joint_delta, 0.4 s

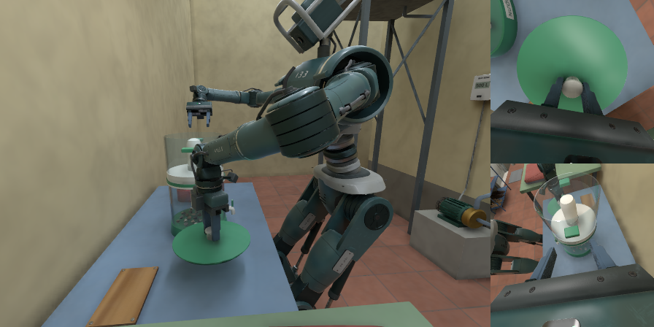R joints 88 73 -83 96 136 -74 -69, 450 -257 374, 3 77 -64, 100 -4 -1, 64. L joints 74 48 -99 109 72 -74 -88, 404 199 118, 0 0 -100, -47 88 0, 35. Torso joints 368. Base. Camera 384 774 441, -12 -96 -23, -99 13 -2

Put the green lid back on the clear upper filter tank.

L608531563565617385502465
